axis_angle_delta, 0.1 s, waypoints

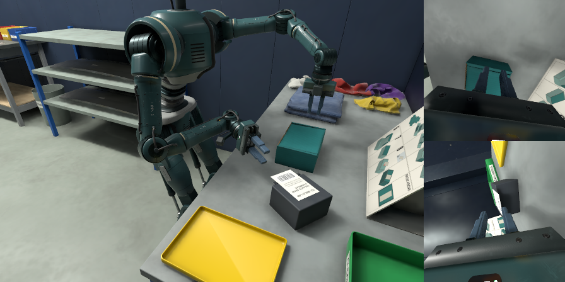R 441 -211 904, 80 -58 -17, -14 10 -99, 32. L 539 145 937, 1 1 -100, 100 -2 1, 25. Base. Camera 594 -869 1341, -39 77 -50, 89 45 0

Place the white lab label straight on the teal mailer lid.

right position: -0.1 0.0 -0.2; rotation: -0.84 0.10 -0.53 0.2
left position: -0.1 -0.1 0.0; rotation: -0.01 -1.00 -0.01 0.5
base: 0.0 0.0 0.0
